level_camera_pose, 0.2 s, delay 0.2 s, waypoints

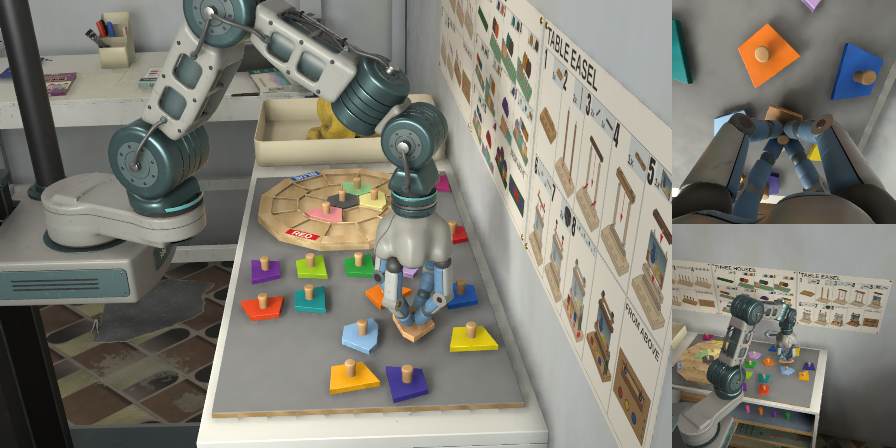R 87 612 911, 0 100 0, 79 0 -61, 8, tips 0 -15 156, 14 0 157, 0 12 157, -13 0 157. Base. Camera 655, -2 46 89, 100 3 0
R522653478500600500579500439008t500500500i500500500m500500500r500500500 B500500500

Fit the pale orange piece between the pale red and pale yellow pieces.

R520642488500600499591499458000t500512493i482500489m500479487r520500488 B501500500
